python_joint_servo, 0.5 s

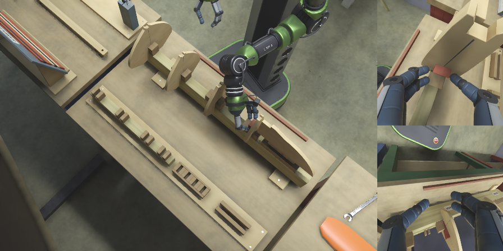R joints -63 -44 130 -33 -80 -37, 227 -72 142, 29 50 -81, -48 81 33, 41, tips 0 -29 145, 12 29 147, -12 29 146. L joints 3 -18 116 -49 -69 -158, 356 391 174, -20 54 -82, 85 51 12, 39, tips 0 28 145, 12 -29 147, -12 -27 146. Torso joints 725. Base. Camera 783 665 1424, -18 -29 -94, -84 54 -1
right.servo_j([-1.107, -0.762, 2.263, -0.574, -1.399, -0.653])
right.gripper.move(0.041)
right.move_thumb(0.000, -0.029, 0.145)
right.move_index(0.012, 0.029, 0.147)
right.move_middle(-0.012, 0.029, 0.146)
left.servo_j([0.061, -0.322, 2.031, -0.864, -1.206, -2.750])
left.gripper.move(0.039)
left.move_thumb(0.000, 0.028, 0.145)
left.move_index(0.012, -0.029, 0.147)
left.move_middle(-0.012, -0.027, 0.146)
torso.move(0.725)
base.move(0.000, 0.000, 0.000)

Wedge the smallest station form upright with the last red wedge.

right.servo_j([-1.109, -0.761, 2.263, -0.574, -1.400, -0.652])
right.move_middle(-0.012, 0.028, 0.146)
left.servo_j([0.042, -0.310, 2.094, -0.862, -1.273, -2.779])
left.gripper.move(0.051)
left.move_thumb(0.000, 0.039, 0.147)
left.move_index(0.012, -0.029, 0.146)
left.move_middle(-0.012, -0.029, 0.146)
base.move(0.000, 0.000, 0.001)
